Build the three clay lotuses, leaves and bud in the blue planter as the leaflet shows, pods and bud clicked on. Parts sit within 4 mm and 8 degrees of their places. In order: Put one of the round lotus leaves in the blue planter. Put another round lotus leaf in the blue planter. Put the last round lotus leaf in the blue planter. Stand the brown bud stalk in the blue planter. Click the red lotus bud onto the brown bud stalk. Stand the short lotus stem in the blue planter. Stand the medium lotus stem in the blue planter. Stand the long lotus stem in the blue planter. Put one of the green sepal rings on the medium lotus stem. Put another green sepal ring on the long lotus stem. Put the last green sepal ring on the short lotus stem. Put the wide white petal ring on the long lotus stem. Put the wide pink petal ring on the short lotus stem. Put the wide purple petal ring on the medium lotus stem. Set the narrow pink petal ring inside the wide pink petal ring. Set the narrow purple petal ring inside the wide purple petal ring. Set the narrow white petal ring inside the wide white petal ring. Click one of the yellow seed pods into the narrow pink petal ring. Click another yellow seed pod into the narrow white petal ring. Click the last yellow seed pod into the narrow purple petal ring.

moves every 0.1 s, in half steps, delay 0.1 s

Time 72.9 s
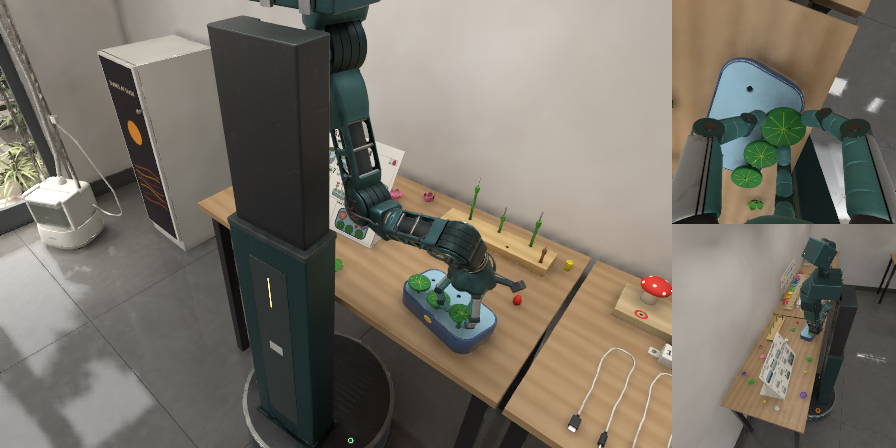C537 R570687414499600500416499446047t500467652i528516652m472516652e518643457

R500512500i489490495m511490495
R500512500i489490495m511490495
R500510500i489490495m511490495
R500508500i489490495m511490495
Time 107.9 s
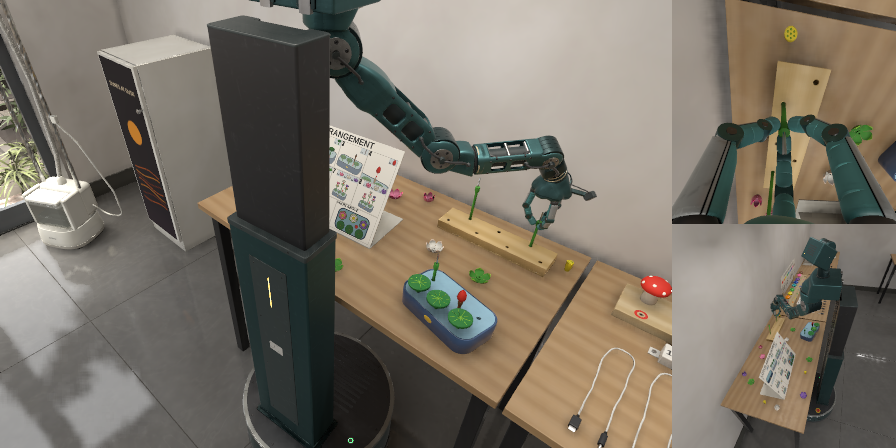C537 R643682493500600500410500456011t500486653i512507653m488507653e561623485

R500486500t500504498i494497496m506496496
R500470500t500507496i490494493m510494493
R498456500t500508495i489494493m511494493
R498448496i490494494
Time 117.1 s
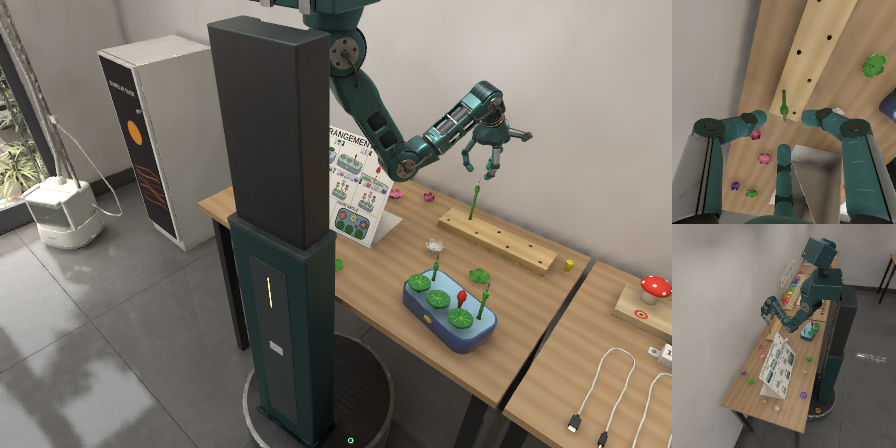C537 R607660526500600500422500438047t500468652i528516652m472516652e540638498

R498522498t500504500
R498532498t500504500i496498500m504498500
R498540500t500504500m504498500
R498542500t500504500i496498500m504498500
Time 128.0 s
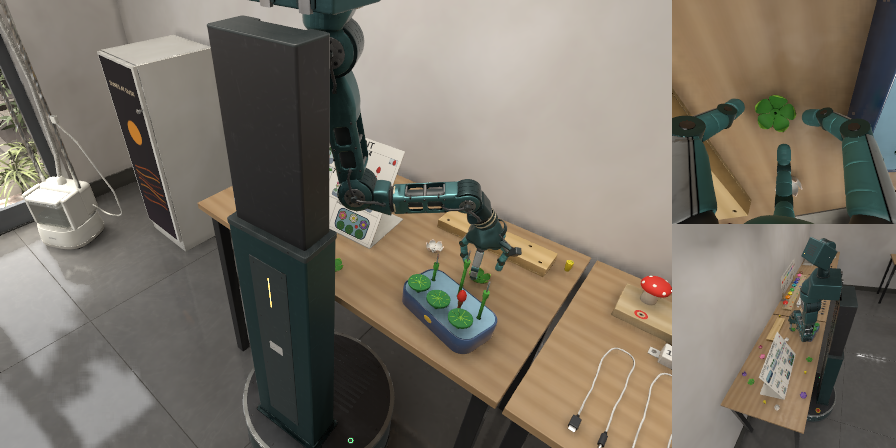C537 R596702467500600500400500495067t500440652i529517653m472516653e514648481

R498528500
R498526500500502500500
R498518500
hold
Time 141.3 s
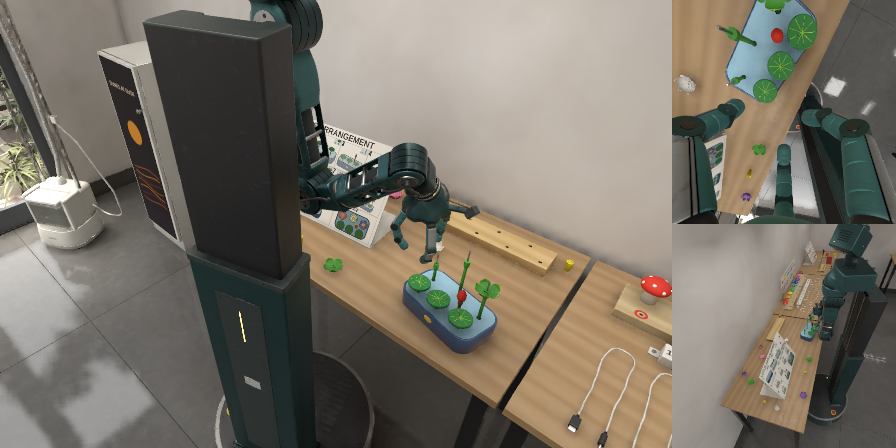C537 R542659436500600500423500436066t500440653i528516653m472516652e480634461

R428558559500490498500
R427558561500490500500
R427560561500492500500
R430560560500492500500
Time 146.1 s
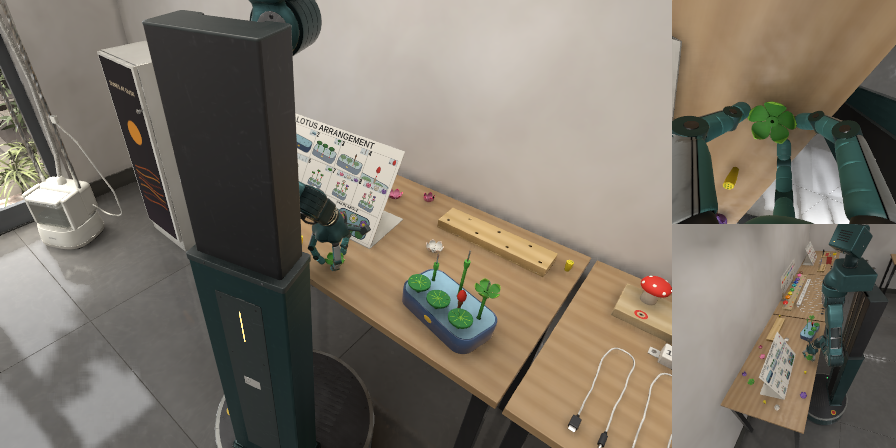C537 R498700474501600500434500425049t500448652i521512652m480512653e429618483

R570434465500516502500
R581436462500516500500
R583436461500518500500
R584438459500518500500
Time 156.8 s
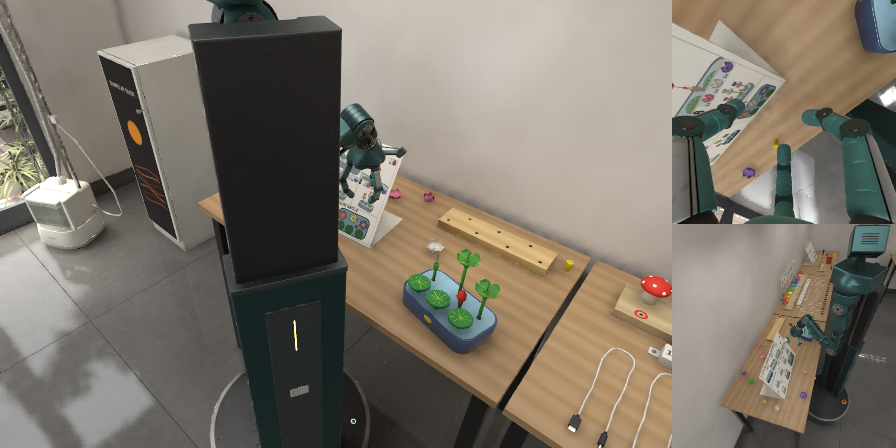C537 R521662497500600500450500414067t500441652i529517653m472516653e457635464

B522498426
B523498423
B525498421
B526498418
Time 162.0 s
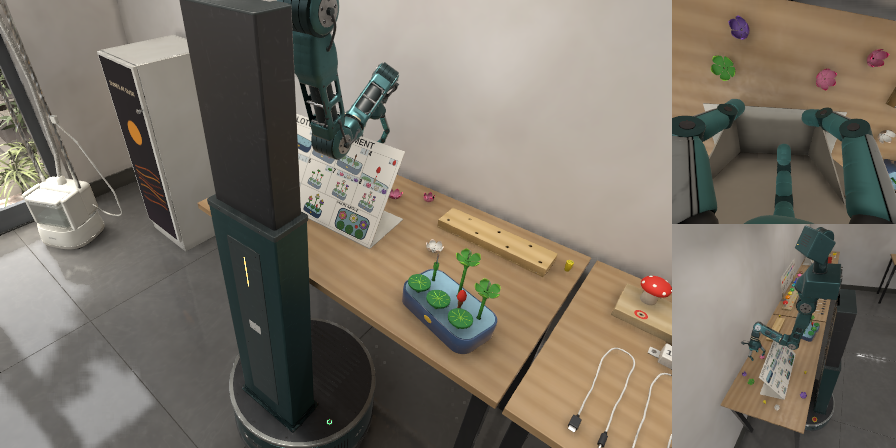C537 R525668581499600496551497414067t500441652i529516653m472516653e498632518

R458576570504456504500
R460576570504456502500
R459578568504454500500
R459576562506456500500
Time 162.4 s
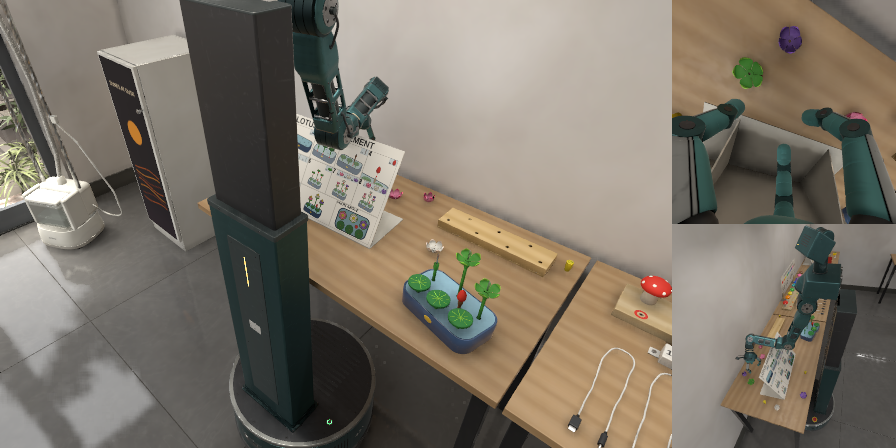C537 R516684595499600497576499435067t500441652i529516653m472516653e499629528

R458572556506458500500
R465564543504466500500
R474554528504476500500
R485538515504486500500
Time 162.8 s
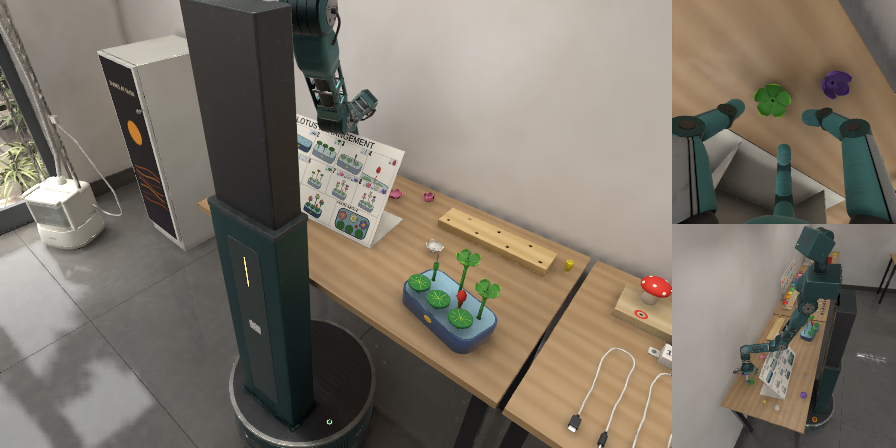C537 R508698605500600499590500456067t500441652i529516653m472516653e500624539

R493524507504492500500
hold
R500504500
hold
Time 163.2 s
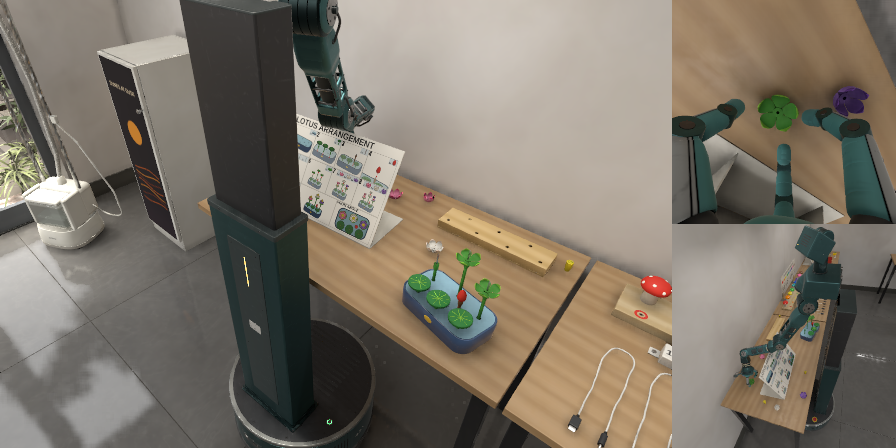C537 R507702606500600500591500460067t500441652i529516653m472516653e500623540

hold
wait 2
R502504500
R504512500
R506520500
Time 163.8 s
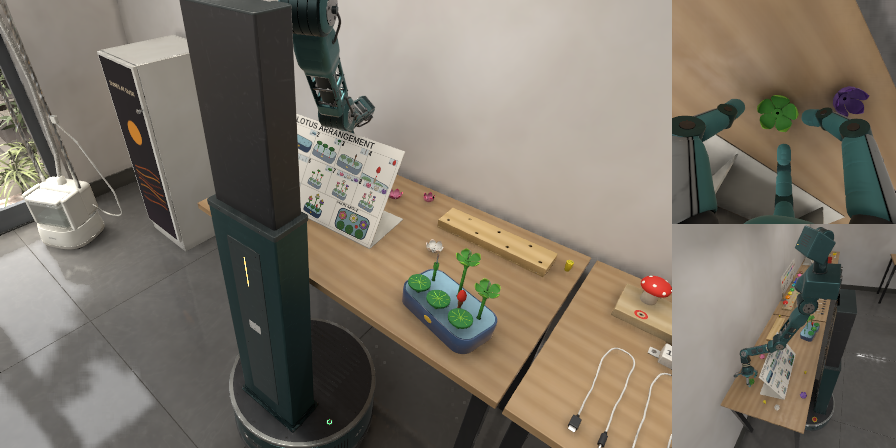C537 R507702606500600500591500459067t500441652i529516653m472516653e501622541

R506526500498502500500
R504524500
R502516500
R500508500
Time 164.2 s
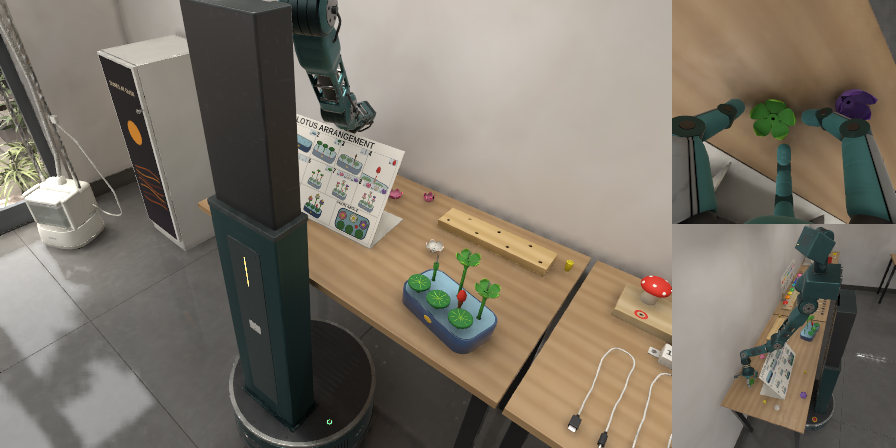C537 R508707606500600499591500459067t500441652i529516653m472516653e502620544

hold
hold
hold
Rt500507501i497498501m503498501
Rt500507501
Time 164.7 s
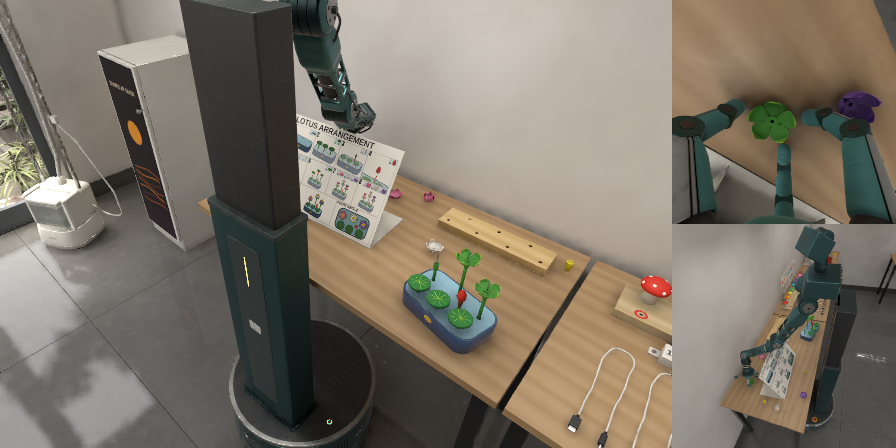C537 R508708606500600499591500459066t500441652i529516653m472516653e503620544

Rt500506500m503498500
Ri496498499m504497499
Ri495497499m505497499
hold
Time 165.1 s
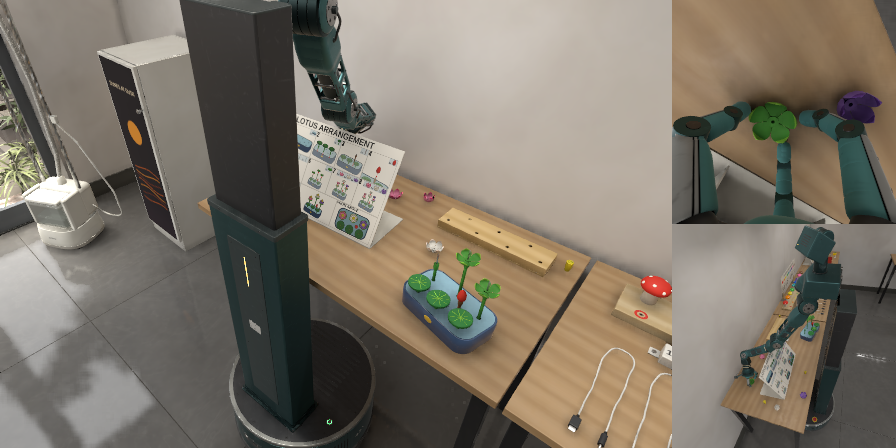C537 R508708606500600499591500459056t500448653i525514653m476514653e503620544

Ri497498500
Ri496498500m503498500
Rt500501500i496497499m504498499
Rt500502500i495497498m504497499
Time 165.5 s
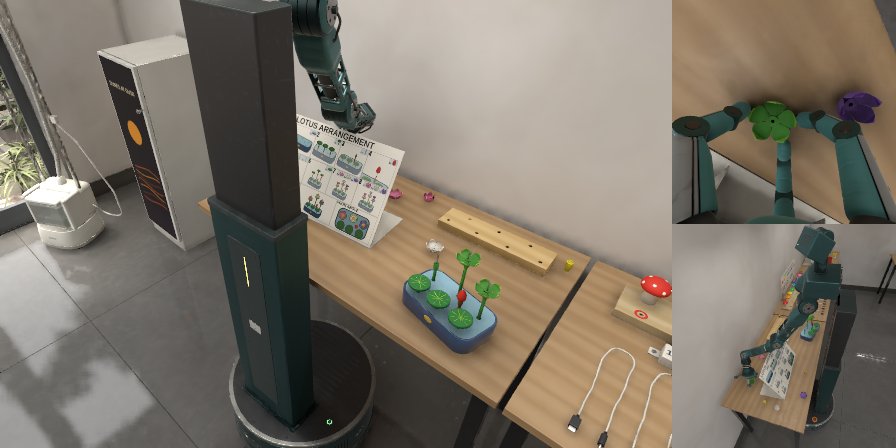C537 R508708606500600499591500459051t500447653i521512653m479512653e503620544

Rt500503500m504497499
Rt500504500m505497498
Rm504498498
R500494500t500505499m503498498
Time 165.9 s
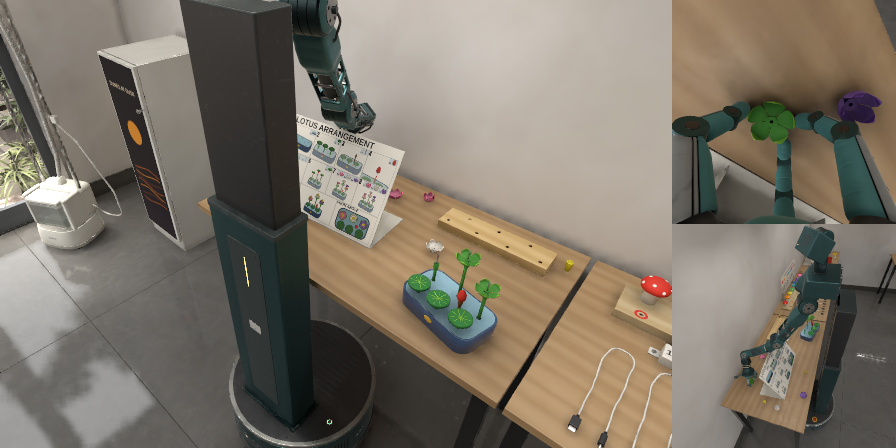C537 R508708606500600499591500459049t500447653i520512652m480512653e503620544

R500484498
R504468496
R511454489500502500500
R528446474498508500500
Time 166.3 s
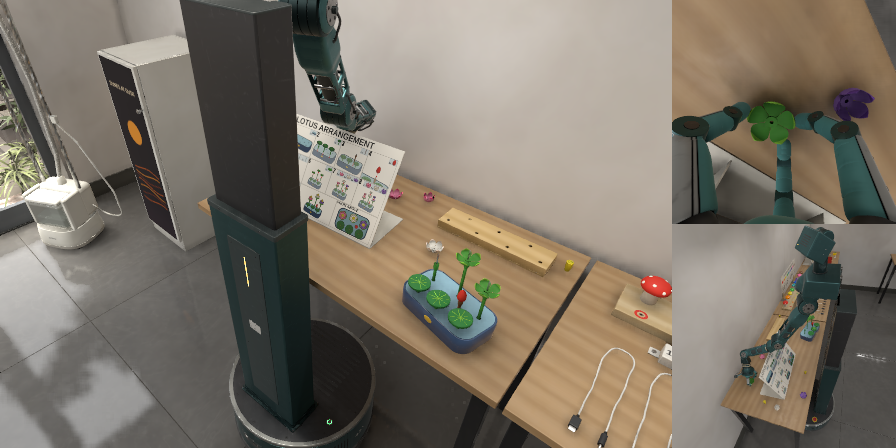C537 R509703605500600500591500459049t500448652i520512652m480512652e501623540

R547444456494516500500
R564452443494522502500
R573460434494526502500
R576468426496528500500
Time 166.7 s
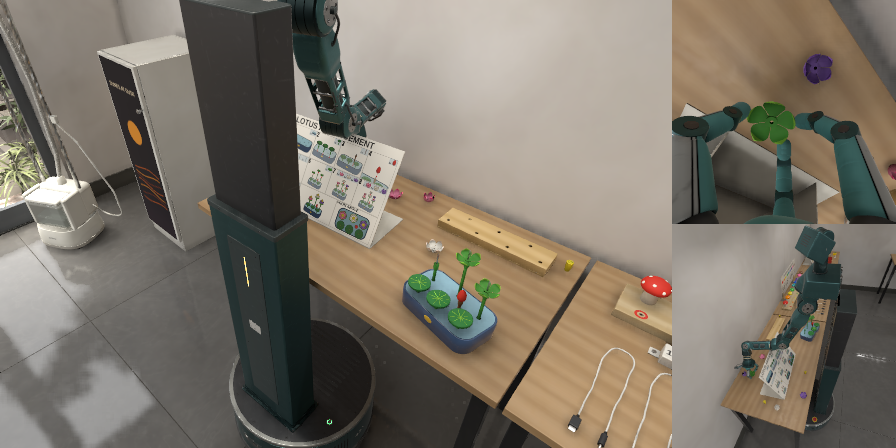C537 R520692595499600497585500448049t500448652i520512652m480512652e503627530

R576474424498530498500
R572478418500532498500
R569480416500532498500
R567484414500534498500
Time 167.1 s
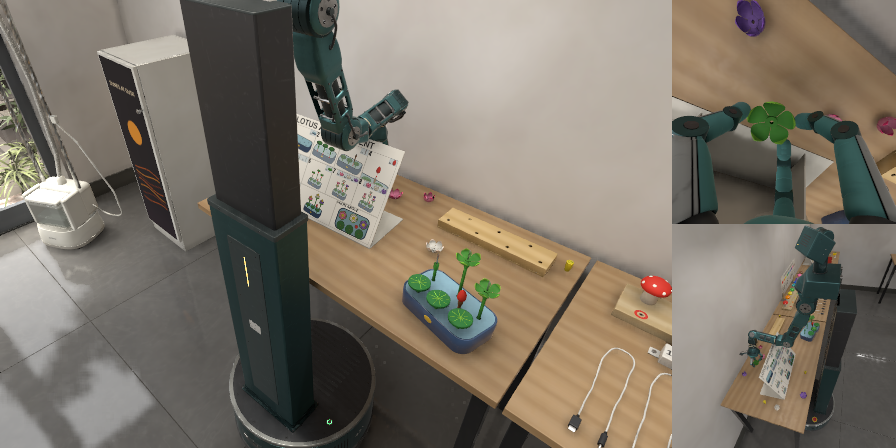C537 R535686579498600497571499430049t500448652i520512652m480512652e503630519

R567486412500536498500
R565488412500538500500
R563490415498538502500
R559492415496538504500
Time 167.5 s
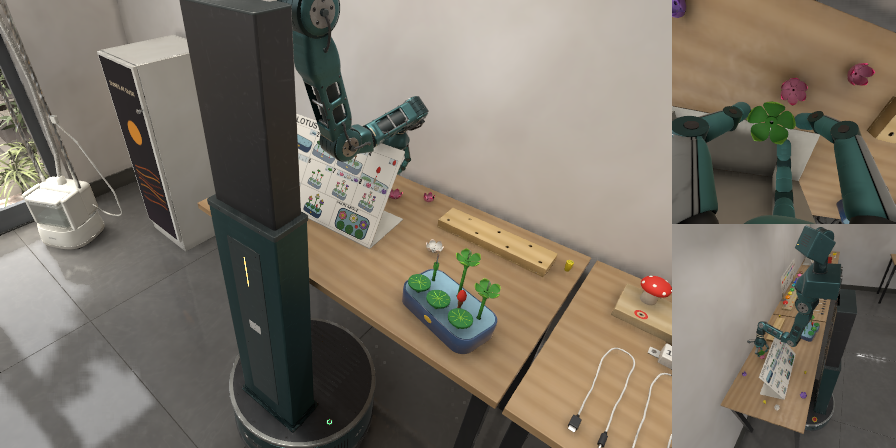C537 R550683560498600499550500413049t500448652i520512652m480512652e504632511

R555494417496536504500
R549494418498536504500
R543492416498538502500
R533488415498538500500
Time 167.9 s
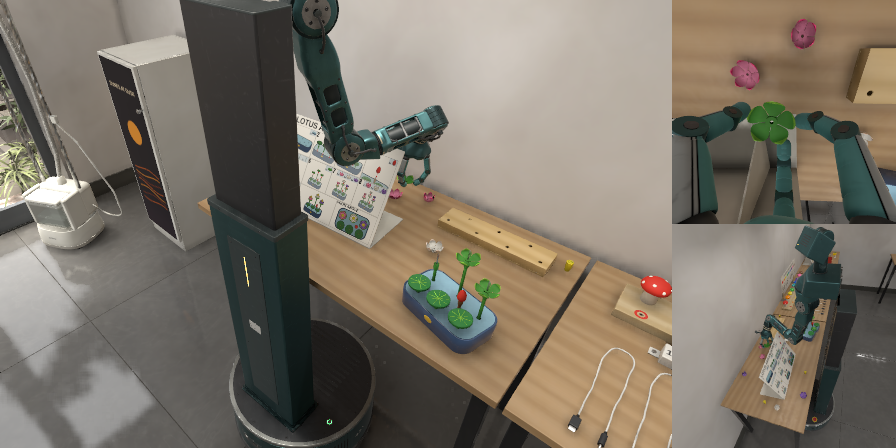C537 R561681542494600499524501403049t500448652i520512652m480512652e506632506

R525486418498538498500
R518486420498536498500
R512484421498536496500
R506482423498538496500
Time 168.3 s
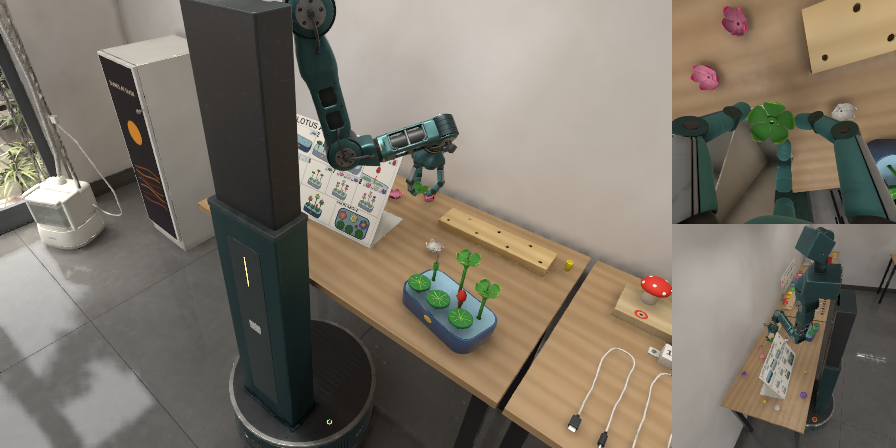C537 R566678524494600501496500400049t500448652i520512652m480512652e503633501

R502480426498538496500
R500480426498536496500
R496480426498536496500
R494480424498538496500
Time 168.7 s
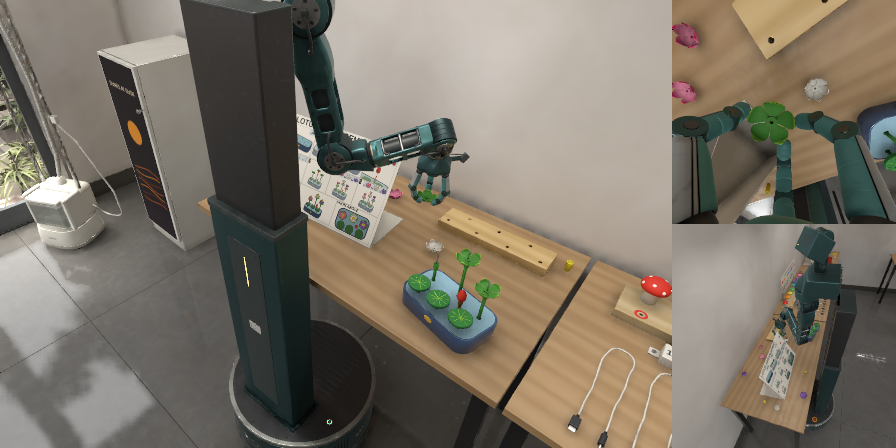C537 R566674508497600501469500405049t500448652i520512652m480512652e498633498

R492480424498538498500
R492480426498538498500
R492482426498536500500
R492482426498536500500
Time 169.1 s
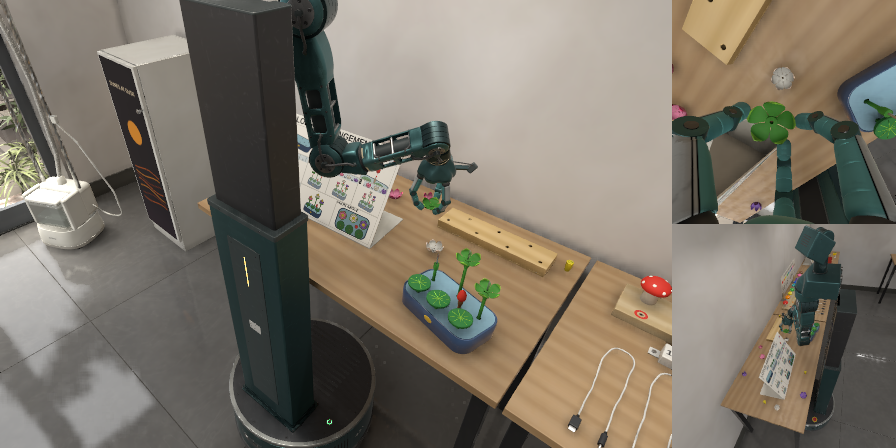C537 R565670492500600501443501418049t500448652i520512652m480512652e496634496

R492482426498538500500
R492482426498538500500
R494482426498538500500
R494480426498538500500
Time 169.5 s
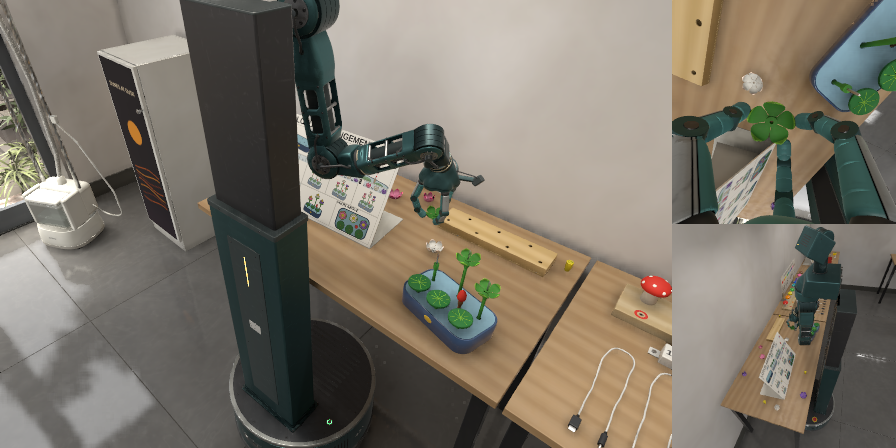C537 R563666476500600501423501437049t500448652i520512652m480512652e496633493

R494482428498536500500
R494486430498534500500
R495488436498532500500
R494494446500528500500
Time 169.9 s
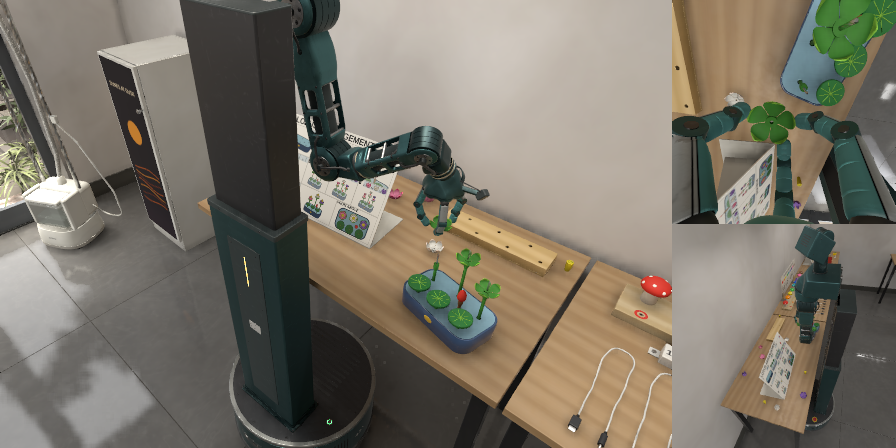C537 R562662460500600501408500460049t500448652i520512652m480512652e498633489

R495502458500522500500
R498510474498512500500
R499514488498506500500
R500510496
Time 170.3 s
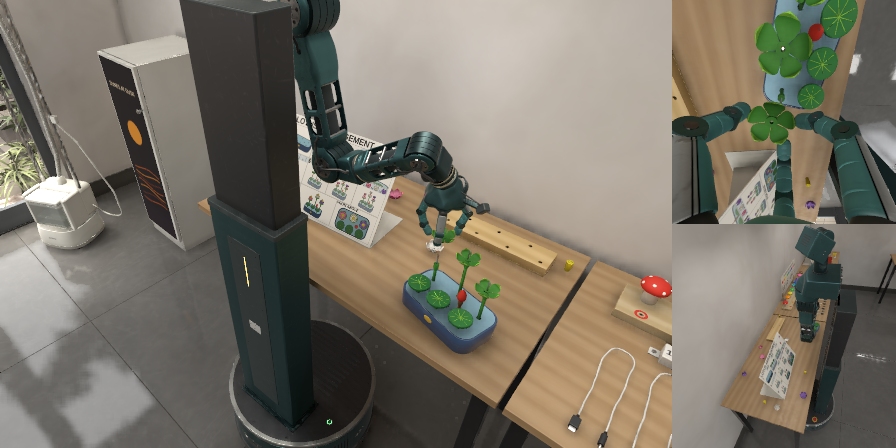C537 R561663452500600501404500472049t500448652i520512652m480512652e499632487

hold
hold
hold
R500506500
R498514500
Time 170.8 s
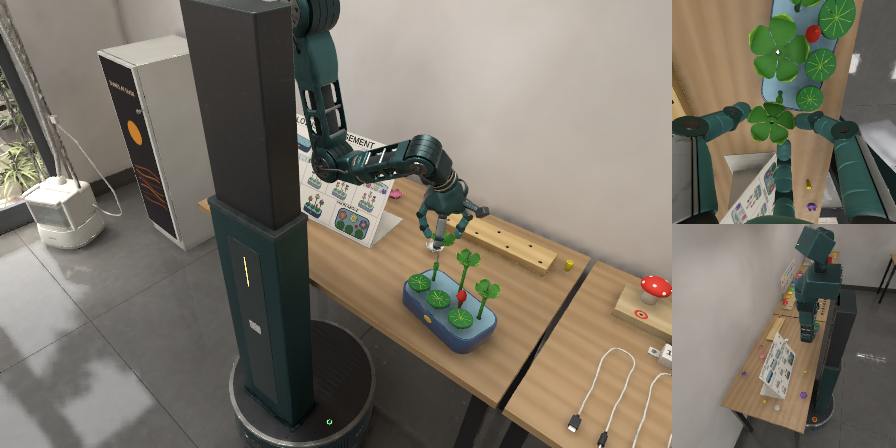C537 R561664452500600500404500473049t500448652i520512652m480512652e498633488

R496524498498502500500
R492530497496502500500
R494532497
R496528498498500498500
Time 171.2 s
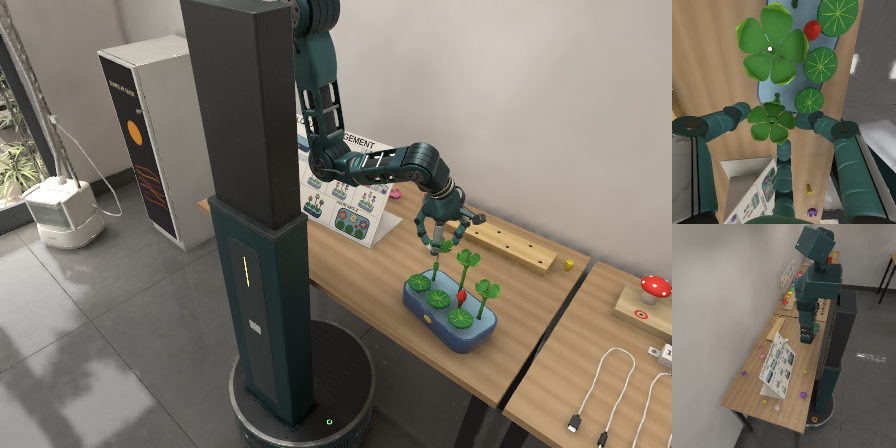C537 R560670451500600499403500474049t500448652i520512652m480512652e496633490

R498522498
R498520500
R500520500
R500524500
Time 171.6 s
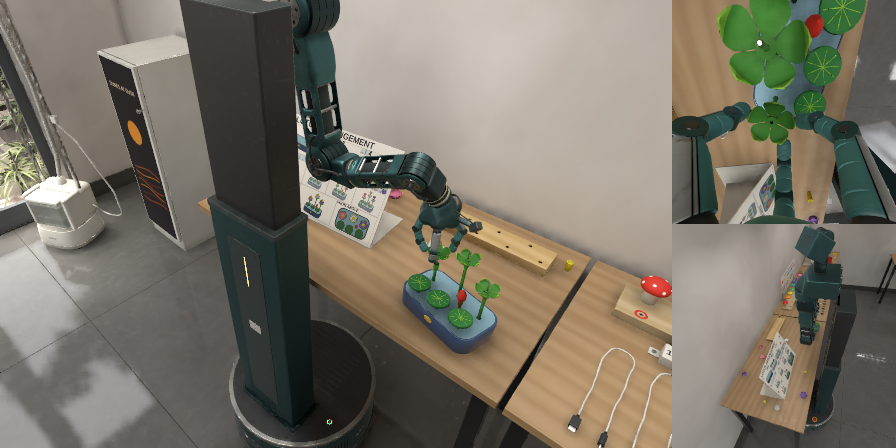C537 R559675451501600498403500474049t500448652i520512652m480512652e495633491

R500526502
R500524502
R500520500
R500516500
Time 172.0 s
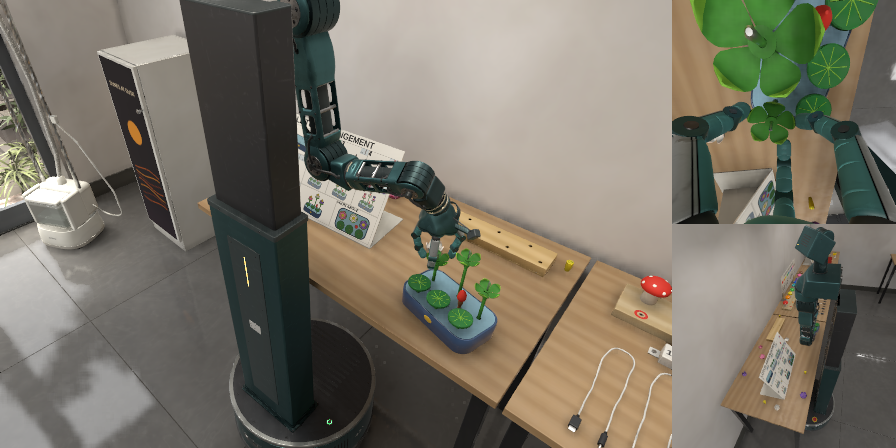C537 R559680451501600498403500474049t500448652i520512652m480512652e494634492

hold
hold
hold
Rt500491499i503501499m498501499
hold
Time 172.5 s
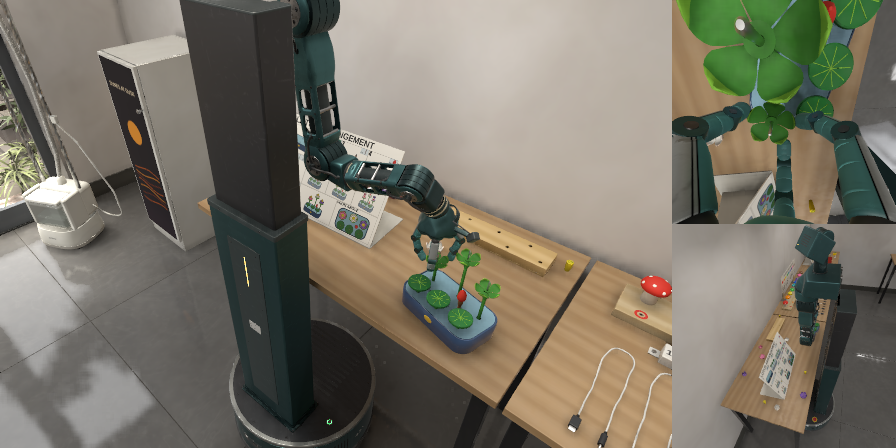C537 R559681451501600498403500474050t500446652i520512652m479512652e494634492

Rt500491499m497501499
Rt500497500i504502500m496502500
Rt500501501i504502501m495503501
Ri505503501m495503501
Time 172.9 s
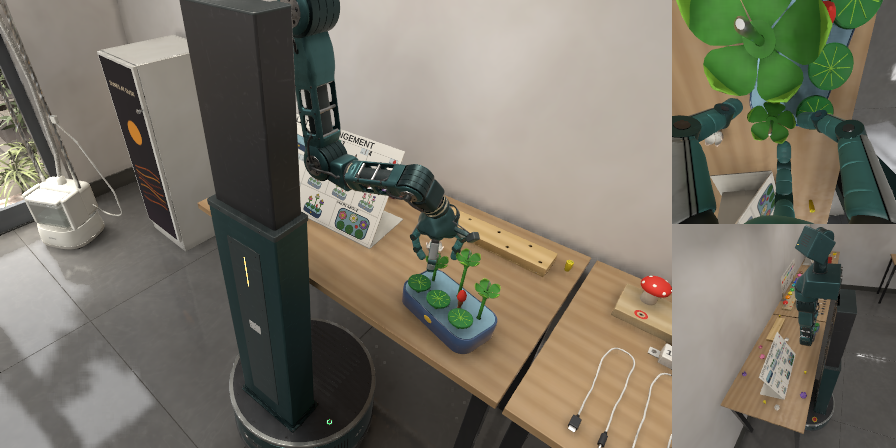C537 R559681451501600498403500474061t500439651i524514652m476514651e494634492

Rm496502501
hold
Ri502501500
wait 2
R500494500t500512500i513507500m487508500
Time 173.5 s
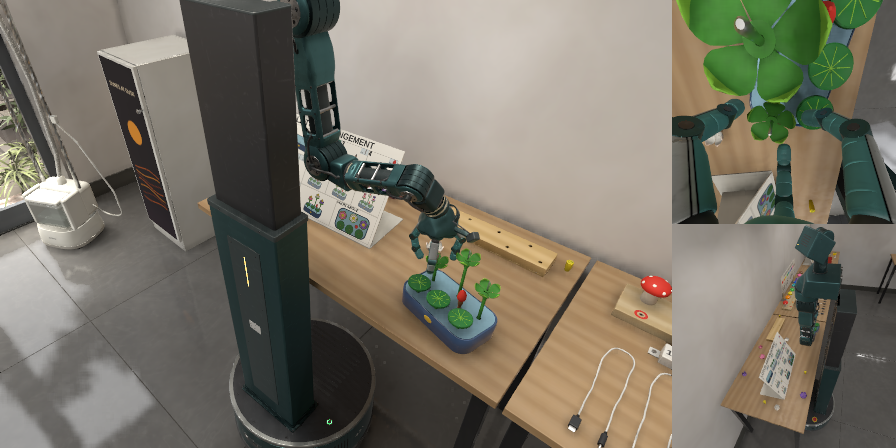C537 R559681451501600498403500474066t500440652i529516652m472516652e494634492

R500484500
R500470500
R500458500
R502454506
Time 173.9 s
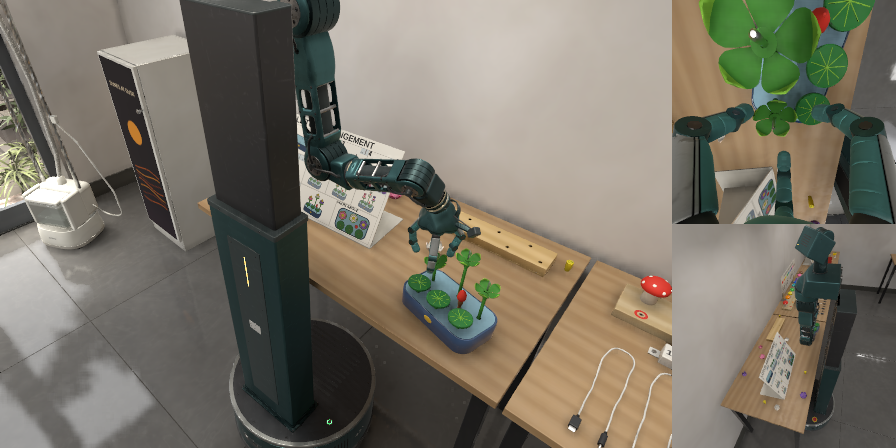C537 R559675451501600498403500474077t500452652i540523652m460523652e494634491

R503456514500498502500
R507470534500494502500
R511484555502490502500
R516502575502486502500
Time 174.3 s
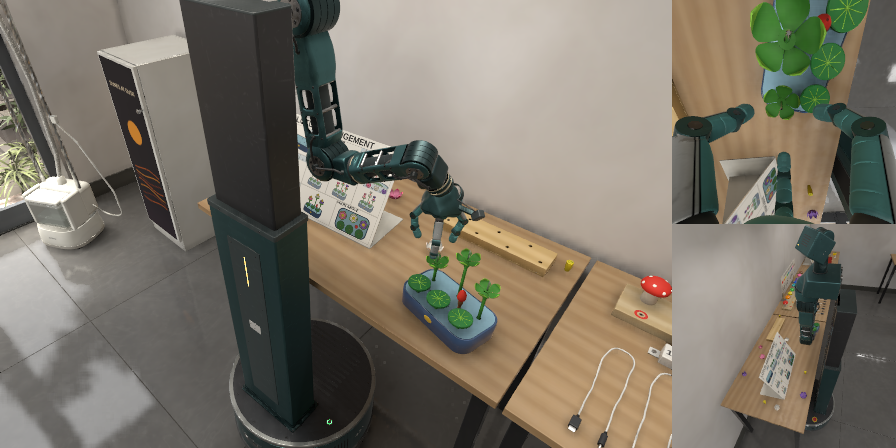C537 R561669458500600498405499470078t500452652i541524652m459524652e495634492

R521518589500484502500
R526536592500480500500
R527552586502478500500
R531564580504478500500
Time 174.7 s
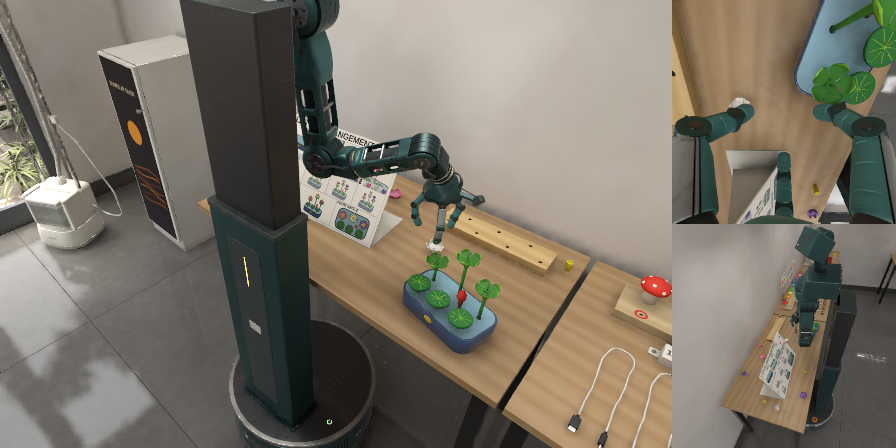C537 R566676477499600498410498457078t500452652i541524652m459524652e492634497

R530570574504480500500
R528572568504480498500
R525570560502482498500
R520562547502486498500
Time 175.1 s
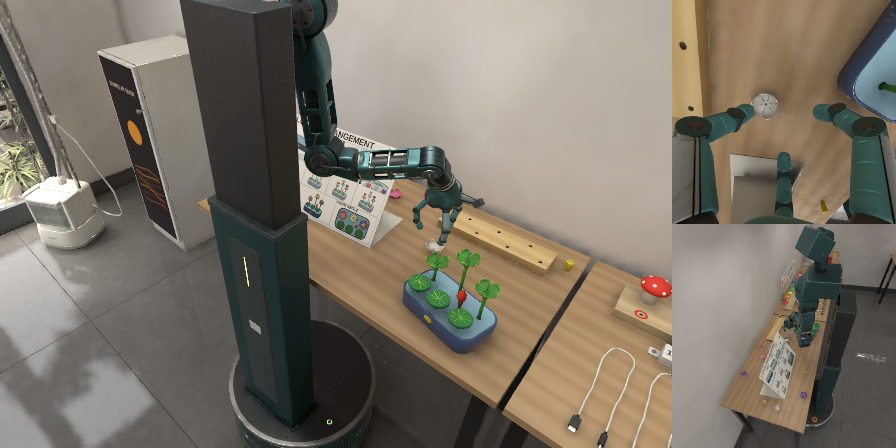C537 R572691492499600499417499444078t500452652i541524652m459524652e494634498

R515552533502490498500
R510538519502494498500
R505524510
hold
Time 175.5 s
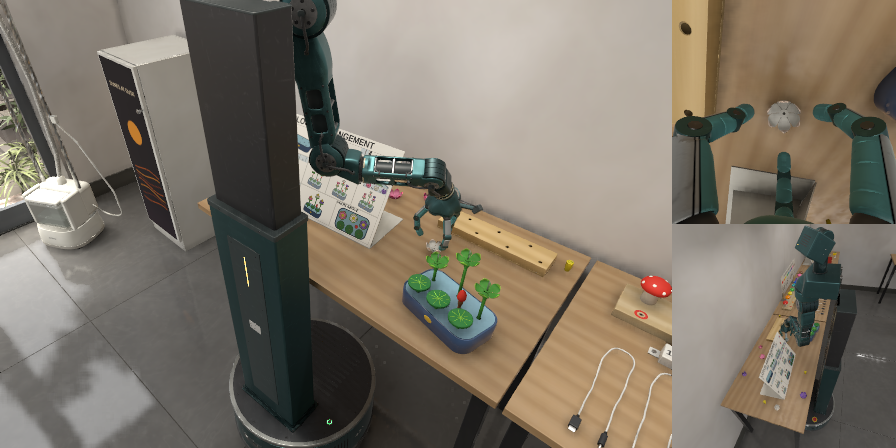C537 R574699497499600500420500440078t500452652i541524652m459524652e496634498

hold
R500500498
hold
R500502500t500502500i498499500m502499500
R500506500500498500500t500508500i493496500m507496500
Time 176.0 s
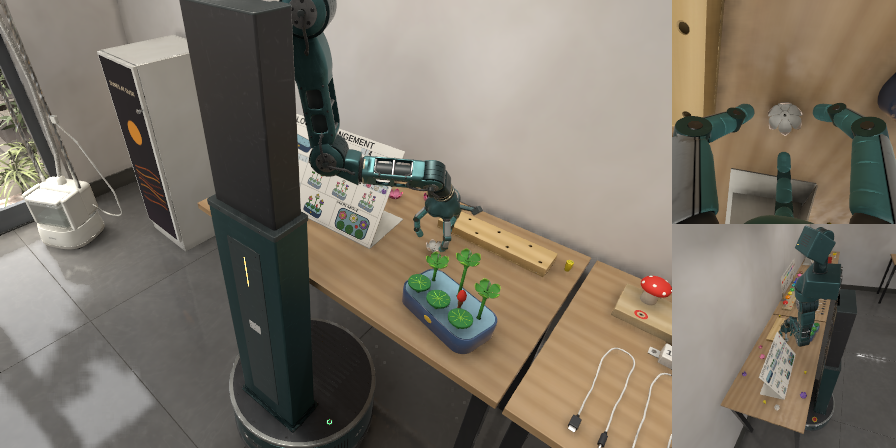C537 R574700497500600500420500440078t500452652i541524652m459524652e496634498

R500512500t500512500i490494500m510494500
R498522498t500511500i490494500m510494500
R498530498t500501500i499499500m501499500
R498526498500500498500t500504500i494497499m506497499
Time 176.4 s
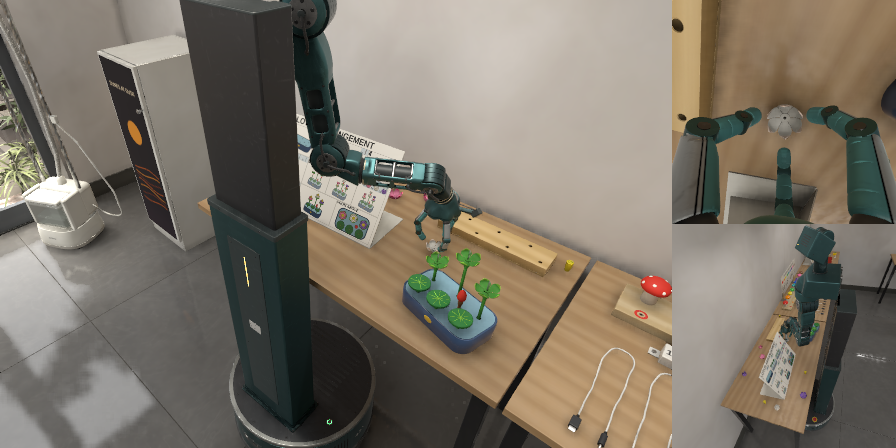C537 R574703497500600500421500439055t500464652i531518652m469518652e497634498

R500516498t500502500i498499500m502499500
R500508500t500504500i496498500m504498500
Rt500501500i499499500m501499500
Rt500504499i494497498m506497498
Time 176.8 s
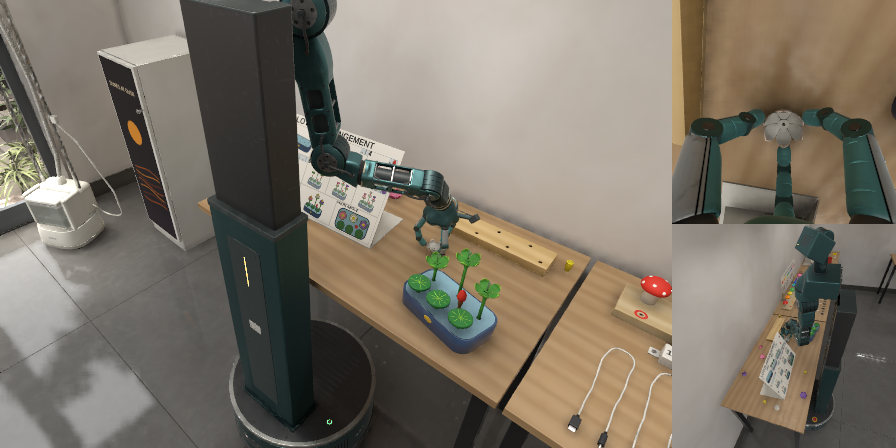C537 R574707496500600500421500439050t500466652i529517652m471517652e497634498

R500500500t500507498i490494497m509495497
Rt500508498i489494497m511494497
hold
hold
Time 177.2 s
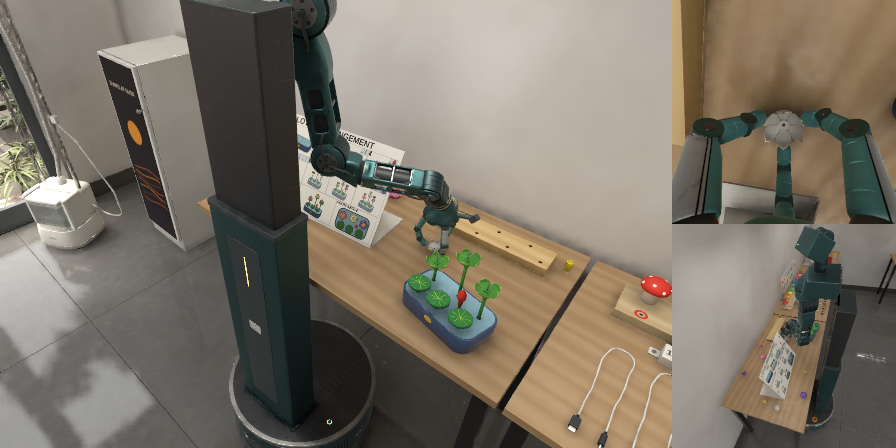C537 R574707496500600500421500439047t500467652i527516652m473516652e497634498

hold
R500492500
R500484500
R500468496
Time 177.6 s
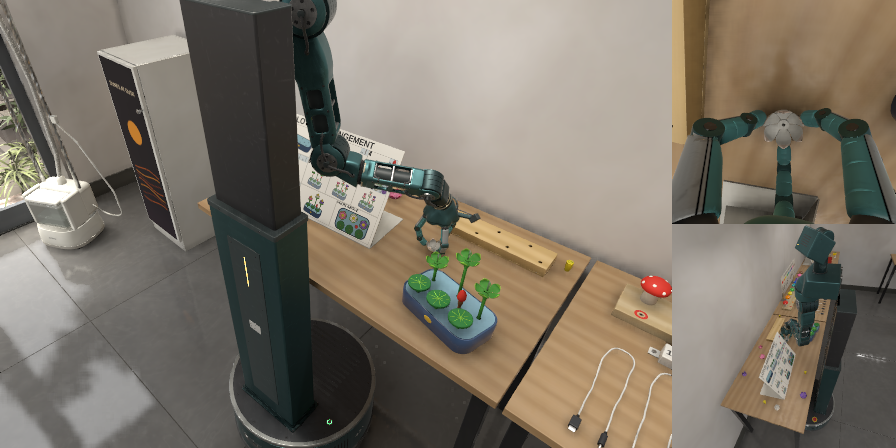C537 R574705496501600500421501439047t500467652i527516652m473516652e496634498

R499450488
R500434470
R502422452500502500500
R505416435
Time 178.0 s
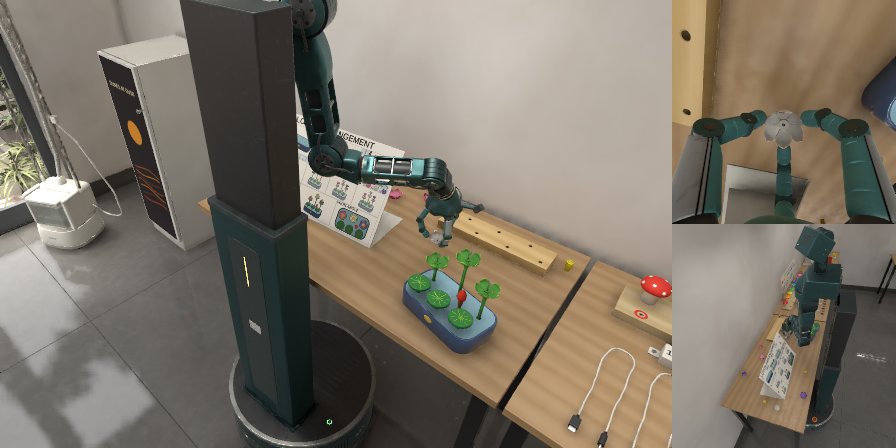C537 R574692490501600500420501440047t500467652i527516652m473516652e496634497

R506416427500502502500
R506418423498504502500
R506420421
R505422419
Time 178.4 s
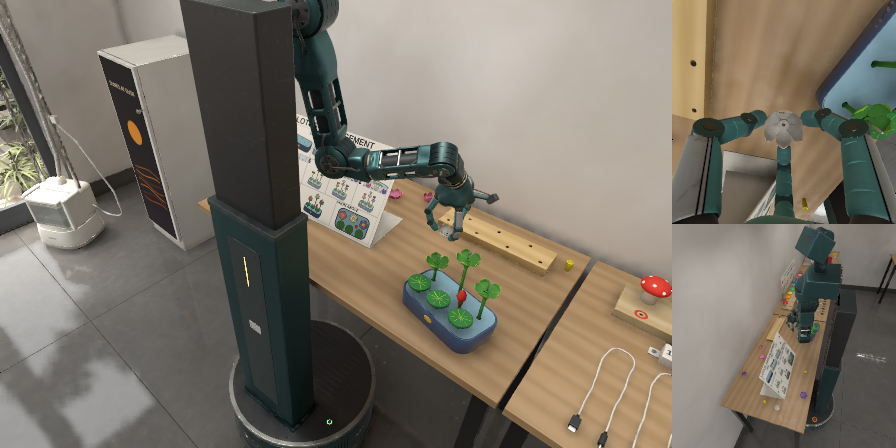C537 R575674474501600500419501441047t500468652i527516652m473516652e502632492

R505422417500502502500
R505426413500504502500
R505430411
R503440413
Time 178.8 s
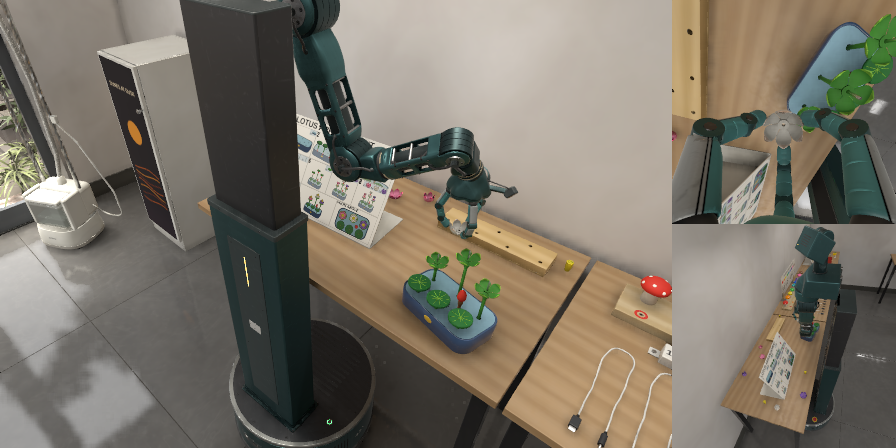C537 R576658456501600500418500443047t500468652i527516652m473516652e512628481

R503450417498504500500
R502464430
R502478446500502500500
R501494466
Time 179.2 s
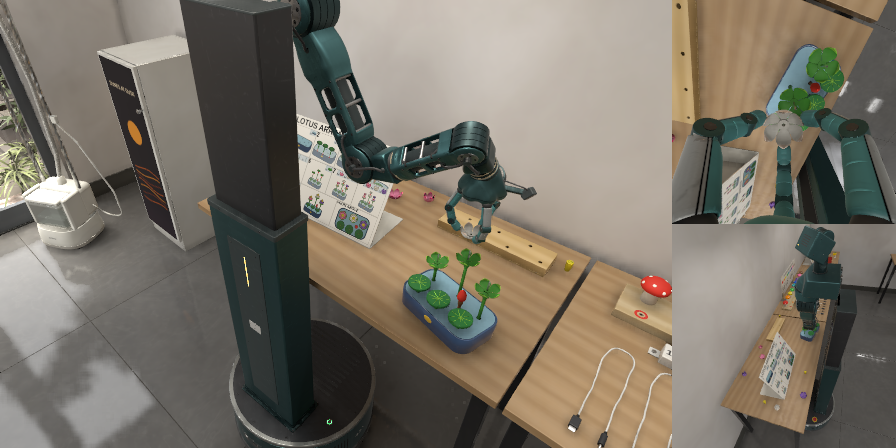C537 R576650441501600500417500444047t500468652i527516652m473516652e518622470

R501506484
R502508494
hold
hold
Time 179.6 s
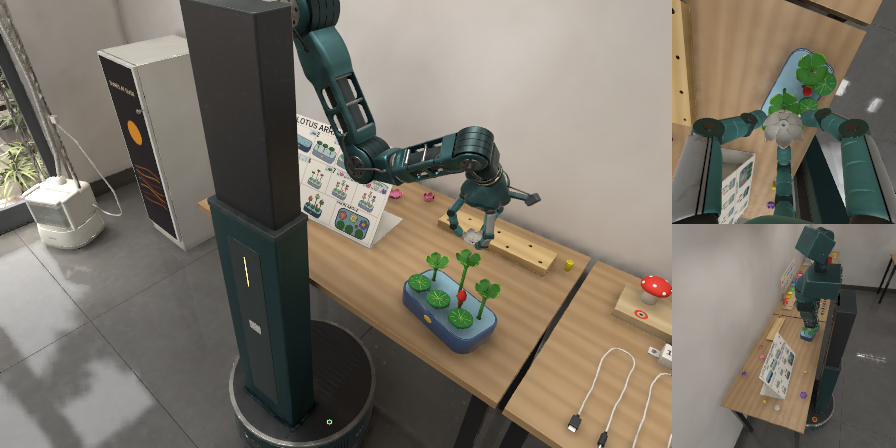C537 R577651438501600500417500444047t500468652i527516652m473516652e518621469

hold
R500504500
R498510500
R498520500
R498526500500502500500
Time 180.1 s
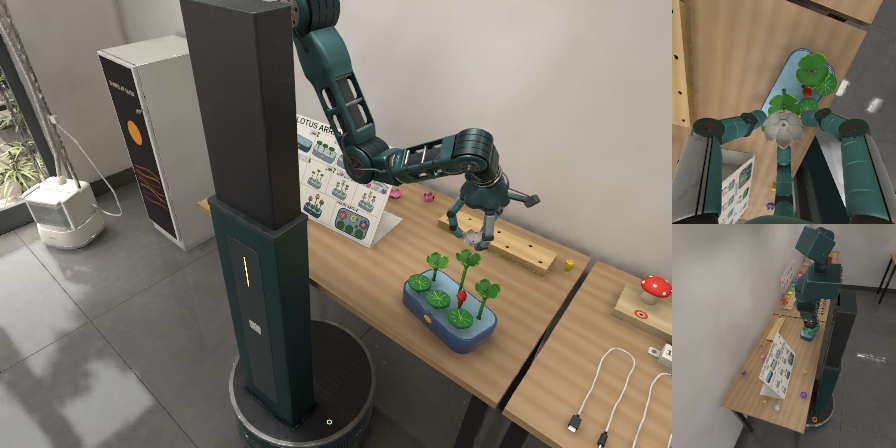C537 R577653438501600500417500444047t500468652i527516652m473516652e517622470

R498524500
R500518500
R500518500
R500518500
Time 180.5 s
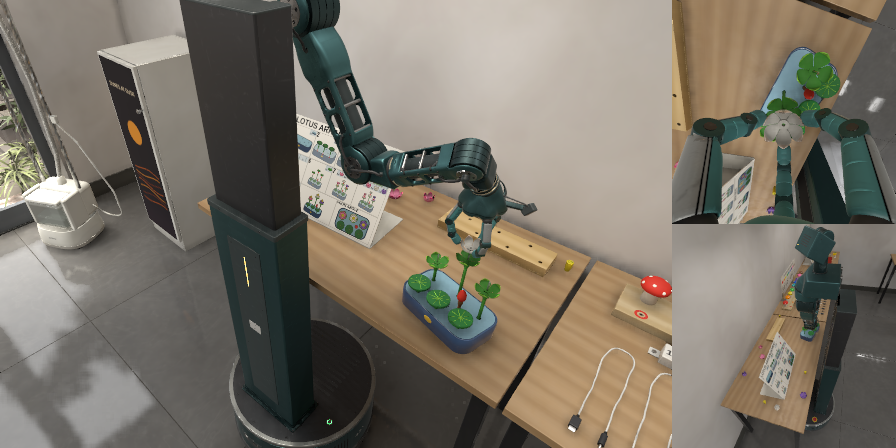C537 R576658438500600500416500445047t500467652i527516652m473516652e516623471

R500520500
R500522500
R500520500
R500514500
